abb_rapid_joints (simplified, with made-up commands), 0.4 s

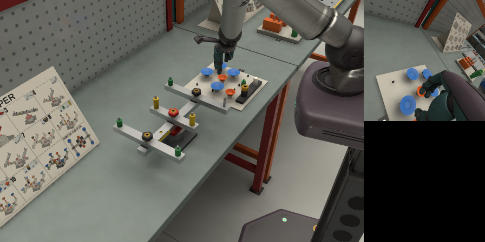R joints -12 57 -41 113 -32 -3 94, 462 -241 125, 0 1 -100, 35 -94 0, 29, tips 15 25 125, 23 69 125, 6 68 125, -10 40 66, -21 39 60. Torso joints 865. Base. Camera 165 952 909, 27 -71 -65, -94 -35 0
MoveAbsJ [-11.9,56.7,-40.9,113.5,-31.7,-2.6,94.2], v10, fine, tool0;
g_MoveTo 28.7;
Set_thumb [15.2,24.7,124.5];
Set_index [23.5,68.5,125.3];
Set_middle [6.2,68.4,125.4];
Set_ring [-9.8,39.9,65.8];
Set_little [-21.3,38.6,59.8];
Set_torso [864.5];
Set_base [0.0,0.0,0.0];

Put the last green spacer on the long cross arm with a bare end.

MoveAbsJ [-3.1,67.7,-42.2,112.2,-33.9,-5.6,108.7], v300, fine, tool0;
Set_thumb [15.3,24.8,124.5];
Set_middle [6.3,68.3,125.5];
Set_ring [-9.8,39.8,65.8];
Set_little [-21.1,38.6,59.8];
Set_base [0.0,-0.1,0.0];
